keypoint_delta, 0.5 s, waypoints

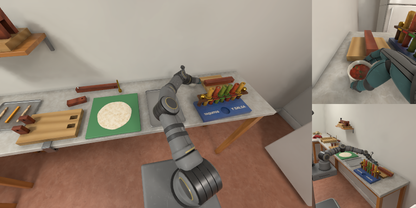R 275 589 713, 13 73 67, 98 -1 -19, 50, tips 13 7 104, 18 70 105, 3 69 105. Base. Head -10 50. Camera 630, 0 77 64, 100 0 0

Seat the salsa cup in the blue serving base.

R598349384456499480428499523t501514499i500491499m500494499 B500500500 E500500
